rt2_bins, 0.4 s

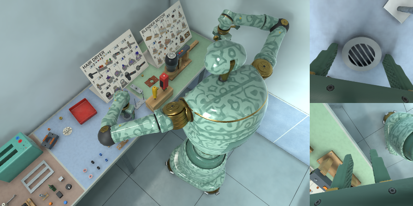R 400 -282 1047, 0 0 -100, -100 1 0, 30. L 380 395 815, 0 1 -100, -74 -68 0, 79. Base. Camera -273 503 2029, 46 -22 -86, -49 -87 -4

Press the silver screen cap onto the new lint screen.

0 128 128 128 128 128 128 185 128 128 127 128 128 128 129 128 128 128
